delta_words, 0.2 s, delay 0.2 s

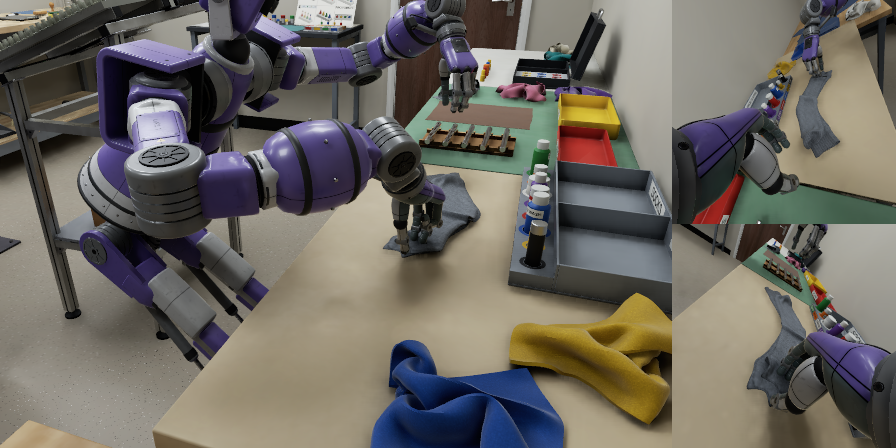R 128 432 806, 2 100 2, 61 -3 79, 29, tips 15 25 125, 24 68 125, 7 68 125, -10 40 66. L 258 302 1211, 0 100 0, -27 0 96, 42, tips 15 -18 124, 24 -75 125, 6 -76 125, -10 -40 66. Base. Camera 455, 0 45 89, 100 0 0

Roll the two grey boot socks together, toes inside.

R down 6 tipaway 0 open 1t499499500i500499500m500500500r500500500 L open 1t500501500m500500500r500500500
